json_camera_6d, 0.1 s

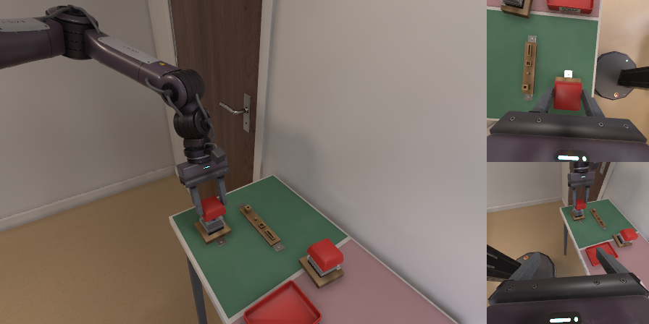R -57 204 247, -18 12 98, 95 -25 21, 110. L -81 107 608, 16 93 32, -84 30 -46, 55. Camera 529, 2 -83 -56
{"right": {"position": [-0.057, 0.204, 0.247], "rotation": [-0.265, -0.962, 0.072, 0.947, -0.246, 0.205], "gripper": 0.110}, "left": {"position": [-0.081, 0.107, 0.608], "rotation": [0.526, 0.196, -0.828, -0.836, 0.298, -0.461], "gripper": 0.055}}

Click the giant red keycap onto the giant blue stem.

{"right": {"position": [-0.057, 0.204, 0.247], "rotation": [-0.266, -0.961, 0.072, 0.947, -0.246, 0.205], "gripper": 0.110}, "left": {"position": [-0.080, 0.110, 0.611], "rotation": [0.526, 0.195, -0.828, -0.836, 0.298, -0.461], "gripper": 0.046}}
